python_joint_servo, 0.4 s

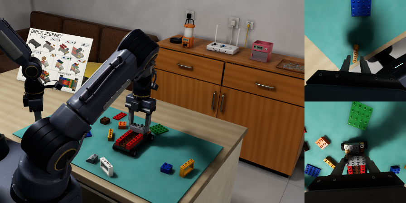R joints 2 49 16 82 -35 64 26, 528 -153 76, -9 -1 -100, 5 -100 0, 63. L joints -14 20 -4 134 -34 34 -1, 312 171 79, 1 0 -100, -65 -76 0, 28. Torso joints 521. Base. Camera -393 -779 719, 77 47 -43, 54 -84 5
right.servo_j([0.040, 0.849, 0.271, 1.436, -0.609, 1.113, 0.458])
right.gripper.move(0.063)
left.servo_j([-0.240, 0.352, -0.066, 2.337, -0.599, 0.595, -0.014])
left.gripper.move(0.028)
torso.move(0.521)
base.move(0.000, 0.000, 0.000)

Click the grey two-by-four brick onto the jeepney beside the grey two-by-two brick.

right.servo_j([0.044, 0.822, 0.252, 1.528, -0.655, 0.976, 0.502])
right.gripper.move(0.053)
